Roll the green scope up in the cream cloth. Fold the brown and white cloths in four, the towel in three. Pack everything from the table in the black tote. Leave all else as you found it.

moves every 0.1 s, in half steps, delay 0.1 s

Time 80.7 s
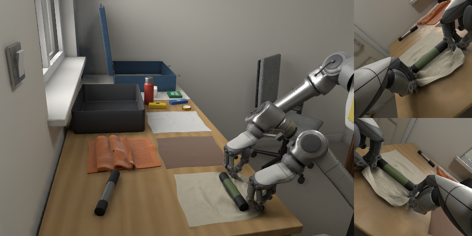C521 R562634473500600499405500470000t520556629i528563636m506549630r489546561e604619561 L572634430500600500599500513000t520445629i527436636m506446631r489454560e656629386

Rt502525484i494474489 Lt503474484
Rt503525484 Lt503474484
R500508502t503525484 L500504500500498498500t503474484
R500502502502500496500t503525484 L500498498500498496500t503474484
R498494504505502494500t503525484 L500490498501496494500t503474484
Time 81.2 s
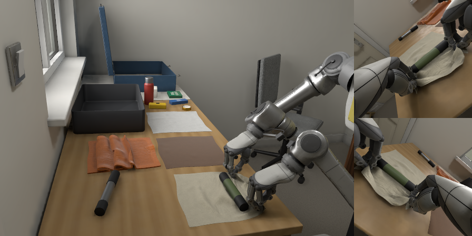C521 R562634473500600499405500470000t520556629i526564637m506549630r489546561e603619561 L572634430500600501599500514000t520444629i527435637m506446631r489454560e656629386

R498486504505502494500t503525484 L498482498499496494500t503474484
R496478502503502492500t503525484 L498476498499496494500t503474484
R494472501503502492500t503525484 L496472496501496492500t503474484
R490474501505502490500t503525484 L493474493501498490500t503474483
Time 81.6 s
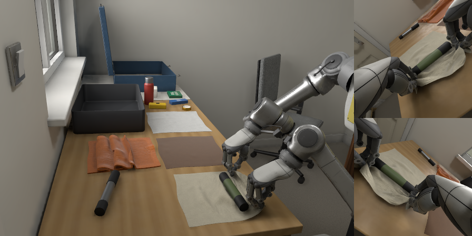C521 R561631474505600502404505471000t520556629i526565637m506549630r489546561e601617559 L571630429505600501599495516000t520444630i527435637m506446631r489454560e652628388

R484478500505500488500t503525484 L487478493501500488500t503474483
R480482498503500486500t503525484e473474487 L483480492501500486500t503474483
R478482498503500486500t503525484e469468493 L480482494501500486500t503474483
R478486498505500486500t503525484e467464493 L477486494503500486500t503474483
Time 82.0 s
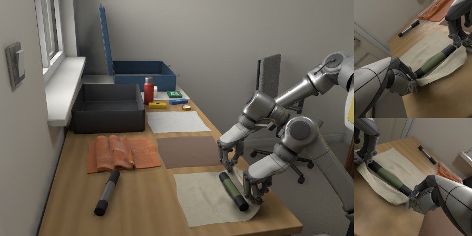C521 R557627474514599504405515472000t520556629i526565637m506549630r489546561e596613556 L568626428514599502598486517000t520444630i527435637m506446631r489454560e645624389

R476490498505500486500t503525484e469464493 L477492492503500486500t503474483
R474494495504500484500t503525484e468460495 L475496489504500484500t503474483e464470496
R472498495504500482500t503525484e464452496 L475498491502500482500t503474483e461460484
R472500495506500480500t503525484e462446496 L475498491502500480500t503474483e460452476
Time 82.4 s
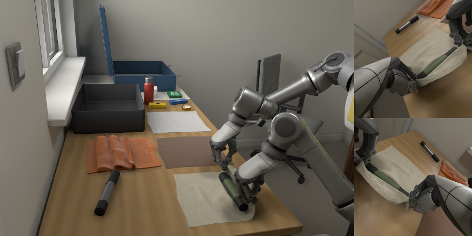C521 R552626473525597508407526472000t520556629i526565637m506549630r489546561e590605554 L563625426525597504595474516000t520444630i527435637m506446631r489454560e638619390

R472500497506500480500t503525484e464444494 L475500491504500480500t503474483e462450476
R474500495504500480500t503525484e467446493 L475500491504500480500t503474483e464450476
R474500495504500482500t503525484e469446491 L473500491504498482500t503474483e464448478
R472502495506500482500t503525484e474454481 L473502491504498482500t503474483e465450486
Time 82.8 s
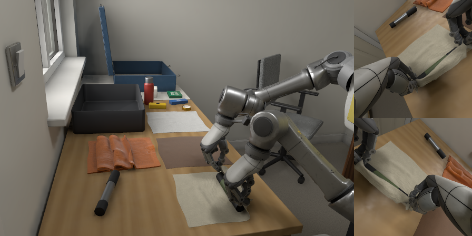C521 R547626472538592512412540474000t520556629i526565637m506549630r489546561e582594553 L558625425539592506591460515000t520444630i527435637m506446631r489454560e631609385

R472502495506500482500t503525484 L475504489504500482500t503474483e466454495
R474504495506500482500t503525484 L475504491502500482500t503474483e468460503
R474506495506500482500t503525484 L475504493502500482500t503474483e467460507
R474508495506500484500t503525484 L475506493504500484500t503474483e469460509
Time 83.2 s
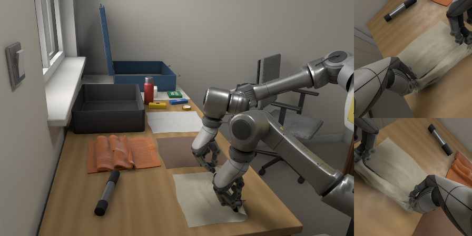C521 R542626471550585516418552475000t520556629i526565637m506549630r489546561e578587549 L553626423551585508584448515000t520444630i527435637m506446631r489454560e624600384

R476508496506500484500t503525484 L477510494504500484500t503474483e471460511
R480510496505500486500t503525484 L480512494501500486500t503474483e475464512
R484512496503500488500t503525484 L484510494501500488500t503474483e479470512
R488512499503500492500t502525484 L488510495501500492500t503474483e483474506
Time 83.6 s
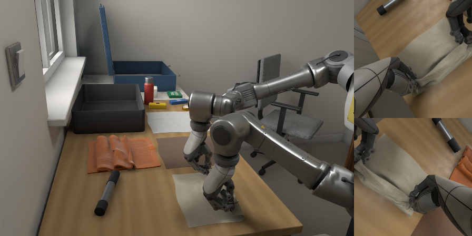C521 R537628470560578518425562478000t520556629i526565637m506549630r489546561e576584541 L548628422561579510577438513000t520444629i527435637m506446631r489454560e618592385

R492508499502500496500t502525484 L492508497500500496500t503474483e485478505
R498506500502500498500t502525484 L498504498500500498500t503474483e492486503
R500502502t502525484 L502502498t503474483e496494504
Rt502525484 Lt503474483
